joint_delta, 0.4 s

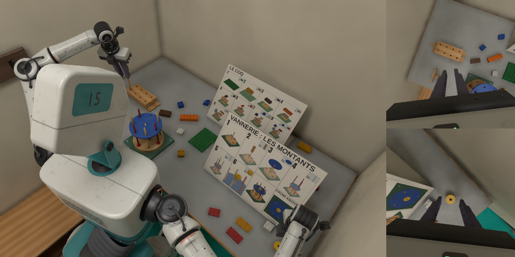R joints 92 121 -87 111 91 -95 61, 198 -590 827, 0 0 -100, -95 -32 0, 56. L joints 134 43 -113 83 -71 92 -132, 534 291 1045, 24 5 -97, 22 -98 1, 24. Torso joints 238. Base. Camera -184 -427 1812, 57 28 -77, 45 -89 0

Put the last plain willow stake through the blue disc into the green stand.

R500500502500501498500500 L384418484187479472297500 T499 B500500500
